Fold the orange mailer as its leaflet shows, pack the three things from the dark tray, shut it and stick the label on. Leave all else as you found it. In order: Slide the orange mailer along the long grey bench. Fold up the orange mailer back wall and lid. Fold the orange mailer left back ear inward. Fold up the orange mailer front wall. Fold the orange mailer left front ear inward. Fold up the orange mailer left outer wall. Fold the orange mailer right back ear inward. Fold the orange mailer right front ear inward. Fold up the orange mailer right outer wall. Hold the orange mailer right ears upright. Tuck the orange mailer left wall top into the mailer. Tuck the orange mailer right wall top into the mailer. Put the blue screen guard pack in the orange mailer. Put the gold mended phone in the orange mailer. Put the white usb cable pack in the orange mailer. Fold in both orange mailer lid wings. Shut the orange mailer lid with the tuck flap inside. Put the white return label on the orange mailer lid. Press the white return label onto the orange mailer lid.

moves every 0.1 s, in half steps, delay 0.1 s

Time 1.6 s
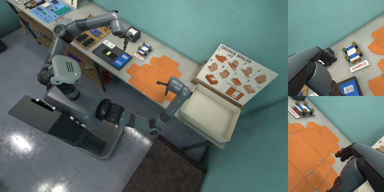C564 R562697366500600500540500592096t517487622i529606624m506607625r482607621e537722301 L487686450500600500459500409096t517513622i529394623m506393625r482393621e388654425

hold
R500496500 L500496500
R500484500e500486500 L500484500e500484500
R500470500e498470499 L500470500e500468500
R498458499e500458500 L498456499e500458500
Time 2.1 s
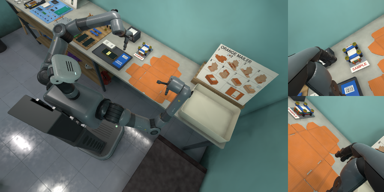C564 R562693366500600500540500592096t517487622i529606624m506607625r482607621e537718301 L487683450500600500459500409096t517513622i529394623m506393625r482393621e388651425

R498448499e504452502 L498448499e501456498
R500448500e505452503 L500448500e501454498
R500456500e502458501 L500456500e500458500
R500460500e500460500 L500462500e500460500
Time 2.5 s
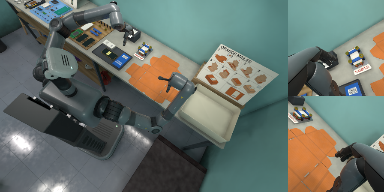C564 R562684366500600500540500592096t517487622i529606624m506607625r482607621e538710301 L487673450500600500459500409096t517513622i529394623m506393625r482393621e389644425

R500460500e498460499 L500462500e500460500
R498458499e498458499 L498458499e500458500
R498458499e498458499 L498458499e500458500
R500456500e500458500 L500456500e500458500
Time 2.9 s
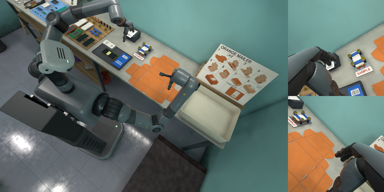C564 R562675366500600500540500592096t517487622i529606624m506607625r482607621e538701301 L487665450500600500459500409096t517513622i529394623m506393625r482393621e389635425

R500458500e500458500 L500458500e500458500
R500466500e496464498 L500464500e499460502
R500478500e493474496 L500476500e499468502
R500490500
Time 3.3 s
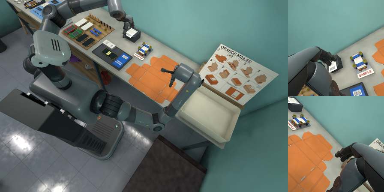C564 R562667366500600500540500592096t517487622i529606624m506607625r482607621e538693301 L487656450500600500459500409096t517513622i529394623m506393625r482393621e388626425

hold
hold
hold
hold
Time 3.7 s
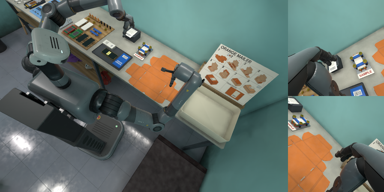C564 R562666366500600500540500592096t517487622i529606624m506607625r482607621e537691301 L487656450500600500459500409096t517513622i529394623m506393625r482393621e388624425

hold
B500500497
B500500491
B500500484
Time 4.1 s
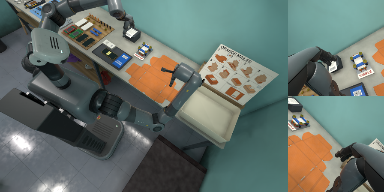C564 R562666365500600500540500591096t517487622i529606624m506607625r482607621e537691300 L488656449500600500458500409096t517513622i529394623m506393625r482393621e389624425

B500500478
L502498496 B500500472
B500500467
L501500498 B500500462
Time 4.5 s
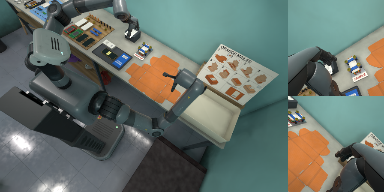C564 R566666353500600500548500588096t517487622i529606624m506607625r482607621e535691290 L498656443500600500451500413096t517513622i529394623m506393625r482393621e398624427

R499500497 B500500457
B500500452
B500500447
R501498498 L501498498 B500500443
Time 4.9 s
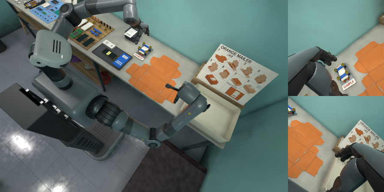C564 R569666332500600500559500581096t517487622i529606623m506607625r482607621e531691274 L515656430500600499440500420096t517513622i529394623m506393625r482393621e414624429

B500500437
B500500434
R499500497 B500500430
B500500427
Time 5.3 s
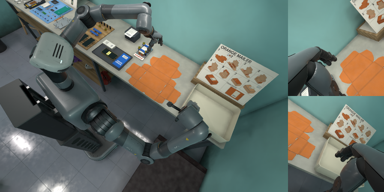C564 R570666306500600500572500569096t517487622i529606623m506607625r482607621e524691258 L533656412500600499427500432096t517513622i529394623m506393625r482393621e431624428

B500500423
L499500497 B500500420
B500500418
B500500416
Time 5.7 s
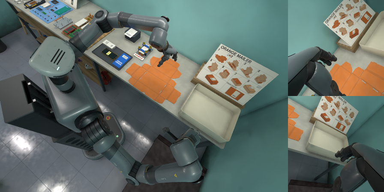C564 R564666271500600500586500551096t517487622i529606623m506607625r482607621e508691236 L553656383500600499413500450096t517513622i529394623m506393625r482393621e456624422

B500500414
B500500413
B500500413
B500500413
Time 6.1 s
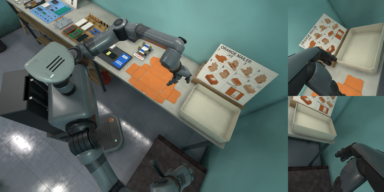C564 R546666231500600500597500525096t517487622i529606623m506607625r482607621e479691211 L566656341500600499403500477096t517513622i529394623m506393625r482393621e487624405

B500500412
B500500413
B500500414
B500500415
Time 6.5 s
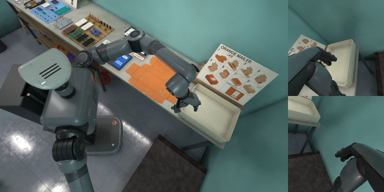C564 R523666204500600500600500502096t517487622i529606623m506607625r482607621e457691201 L568656307500600500400500499096t517513622i529394623m506393625r482393621e503624389

B500500417
B500500420
B500500422
B500500424
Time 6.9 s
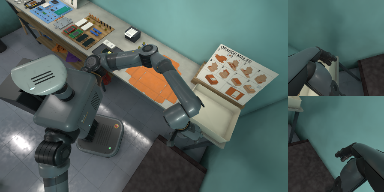C564 R493666182500600500597500478096t517487622i529606623m506607625r482607621e428691195 L562656271500600500403500524096t517513622i529394623m506393625r482393621e519624366

B500500428
B500500432
B500500436
B500500440
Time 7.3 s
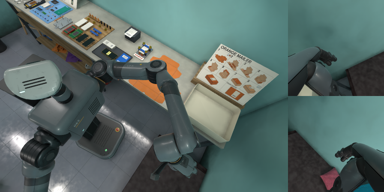C564 R463666169500600500591500458096t517487622i529606623m506607625r482607621e402691195 L549656241500600500410500544096t517513622i529394623m506393625r482393621e528624343

B500500444
L501498503 B500500450
R502500501 B500500455
B500500460
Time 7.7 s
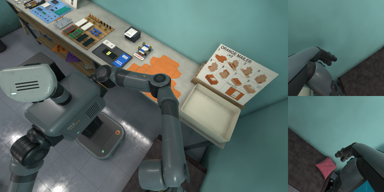C564 R437666163500600500582500442096t517487622i529606623m506607625r482607621e378691201 L534656219500600500419500559096t517513622i529394623m506393625r482393621e531624320

L502500501 B500500465
R502498501 L502500501 B500500471
B500500477
B500500482
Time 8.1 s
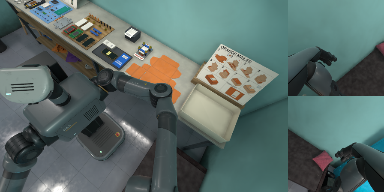C564 R424666162500600500577500436096t517487622i529606623m506607625r482607621e370691204 L526656209500600500424500566096t517513622i529394623m506393625r482393621e531624312

R504500502 L503500504 B500500488
B500500494
B504500499
B514500501
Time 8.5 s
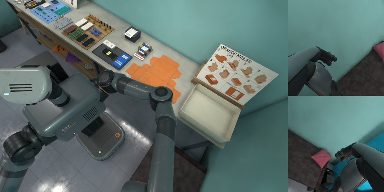C564 R420666162500600500574500433096t517487622i529606623m506607625r482607621e366691206 L523656206500600500427500568096t517513622i529394623m506393625r482393621e531624307

B528500501
B542500501
B552500501
B559500501
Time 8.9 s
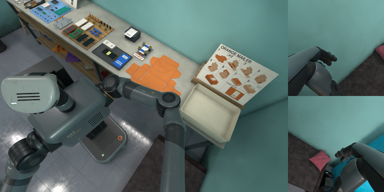C564 R429666153500600500575500433096t517487622i529606623m506607625r482607621e374691199 L532655198500600499426500568096t517513622i529394623m506393625r482393621e539624300

B561500501
B561500501
B555500501
B548500500
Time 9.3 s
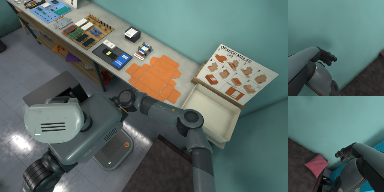C564 R452666133500600500575501434096t517487622i529606623m506607625r482607621e397691177 L555656178499600500426500568096t517513622i529394623m506393625r482393621e562624279

B537500500
B524500500
B510500501
B501500508
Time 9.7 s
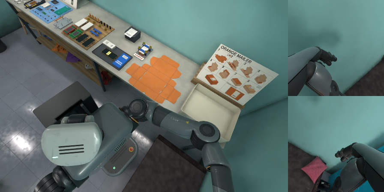C564 R461667125499600501575501434096t517487622i529606623m506607625r482607621e405691170 L564656170499600500426499568096t517513622i529394623m506393625r482393621e570624272

B499500521
L500498504 B499500538
B500500553
R510500499 L511504501 B500500564
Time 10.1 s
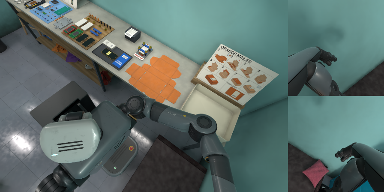C564 R474666127500600500581500441096t517487622i529606623m506607625r482607621e416691165 L572656182500600500420500560096t517513622i529394623m506393625r482393621e571624283

B500500570
R500498504 B500500573
B500500572
B500500568
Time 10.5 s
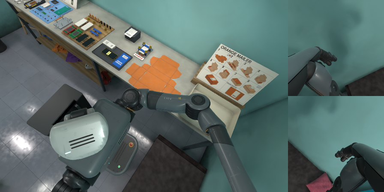C564 R507666134500600500591500459096t517487622i529606623m506607625r482607621e441691159 L591656209500600500409500542096t517513622i529394623m506393625r482393621e567624307

B500500560
B500500549
B500500535
R496500498 L496498498 B500500519
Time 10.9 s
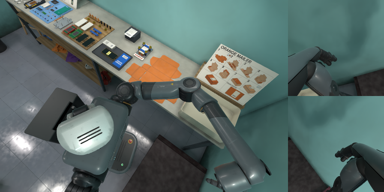C564 R527666143499600500596501473096t517487622i529606623m506607625r482607621e457691158 L600656229500600499404500529096t517513622i529394623m506393625r482393621e563624321

R496500495
R496500495 L497500494 B500500500
B500500501
L500500500 B500500503
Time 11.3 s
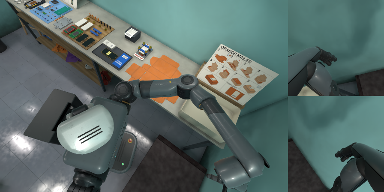C564 R529666144500600500597500475096t517487622i529606623m506607625r482607621e461691158 L600656231500600500404500526096t517513622i529394623m506393625r482393621e561624325

B500500506
B500500509
B500500511
B500500511
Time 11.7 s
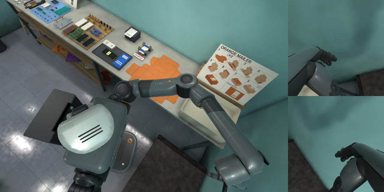C564 R532666145500600500597500477096t517487622i529606623m506607625r482607621e463691158 L601656234500600500403500525096t517513622i529394623m506393625r482393621e561624326

B500500512
B500500513
B500500514
B500500514
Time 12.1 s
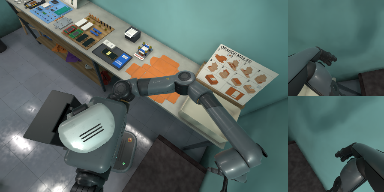C564 R537666148500600500598500480096t517487622i529606623m506607625r482607621e467691159 L603656239500600500402500521096t517513622i529394623m506393625r482393621e559624330

B500500515
B500500516
B500500517
B500500518
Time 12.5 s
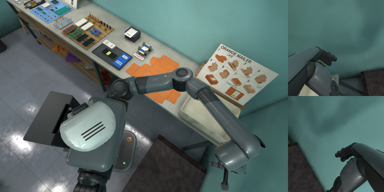C564 R543666153500600500599500486096t517487622i529606623m506607625r482607621e474691159 L605656247500600500401500516096t517513622i529394623m506393625r482393621e556624335

B500500518
B500500518
B500500517
B500500518
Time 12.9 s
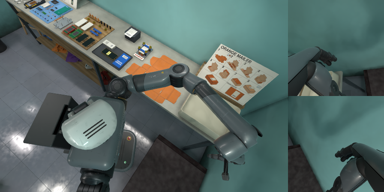C564 R549666157500600500600500490096t517487622i529606623m506607625r482607621e479691160 L606656254500600499401500511096t517513622i529394623m506393625r482393621e553624339

B500500518
B500500518
B500500516
B500500516
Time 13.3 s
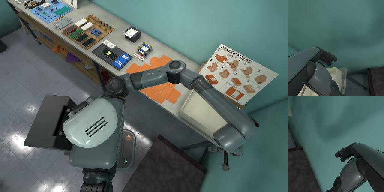C564 R556666163500600500600500496096t517487622i529606623m506607625r482607621e487691162 L607656263500600499400500505096t517513622i529394623m506393625r482393621e549624346

B500500515
B500500515
B500500513
B500500512
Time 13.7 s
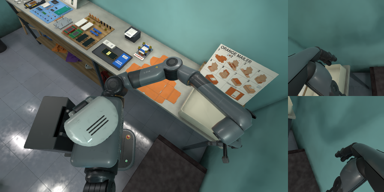C564 R561666166500600500600500500096t517487622i529606623m506607625r482607621e491691163 L608656269500600499400500501096t517513622i529394623m506393625r482393621e547624349

B500500511
B500500510
B500500509
B500500508
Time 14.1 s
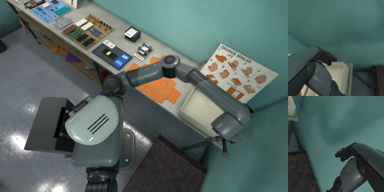C564 R564666170500600500600500503096t517487622i529606623m506607625r482607621e495691164 L608656273500600499400500498096t517513622i529394623m506393625r482393621e544624352

B500500506
B500500504
B500500503
hold
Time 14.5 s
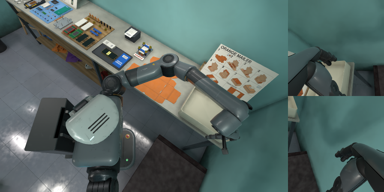C564 R566666172500600500600500505096t517487622i529606623m506607625r482607621e497691165 L608656276500600499400500497096t517513622i529394623m506393625r482393621e543624353

hold
hold
hold
hold
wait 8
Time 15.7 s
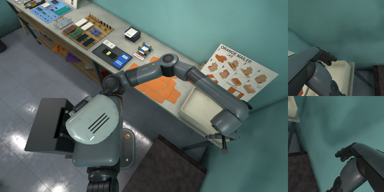C564 R566666172500600500600500505096t517487622i529606623m506607625r482607621e497691165 L608656276500600499400500496096t517513622i529394623m506393625r482393621e543624354

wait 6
B500500502
B499500509
B498500520
B496500534
R502498505 L499500506 B495500546
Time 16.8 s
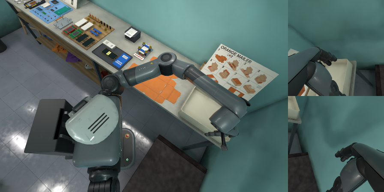C564 R570666175500600500600500509096t517487622i529606623m506607625r482607621e499691166 L608656281500600500400500493096t517513622i529394623m506393625r482393621e541624356

B494500556
B493500563
L499500502 B492499570
L499498502 B492499574
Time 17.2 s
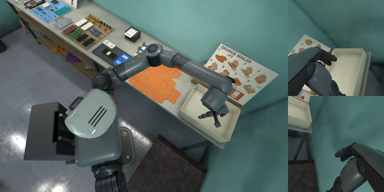C564 R583666197500600500597500525096t517487622i529606623m506607625r482607621e514691174 L602656307500600499403500476096t517513622i529394623m506393625r482393621e525624368

R499500502 B492499577
B491499578
B491499579
B492499576
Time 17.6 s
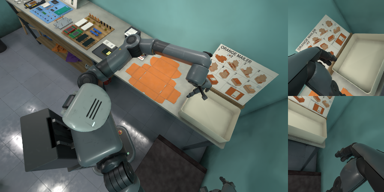C564 R595666228499600500588501547096t517487622i529606623m506607625r482607621e533691189 L588656340500600499411500454096t517513622i529394623m506393625r482393621e499624381

B492499572
B493499565
B494499556
R499500497 B495500547
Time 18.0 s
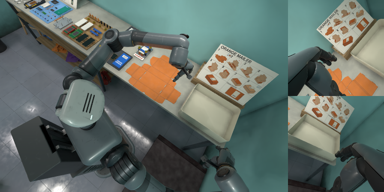C564 R599666260500600500575500566096t517487622i529606623m506607625r482607621e549691211 L567656368500600499424500435096t517513622i529394623m506393625r482393621e468624387

L502500496 B496500537
R500500496 B497500525
L502500496 B498500513
R500500496 L502500496 B504500504
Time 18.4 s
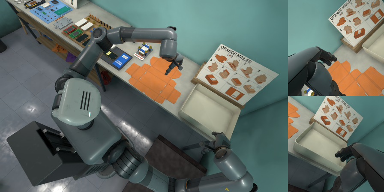C564 R599666271500600500569500572096t517487622i529606623m506607625r482607621e553691219 L558656376500600499429500429096t517513622i529394623m506393625r482393621e458624388

B516500500
B527500500
B529500501
B519500501
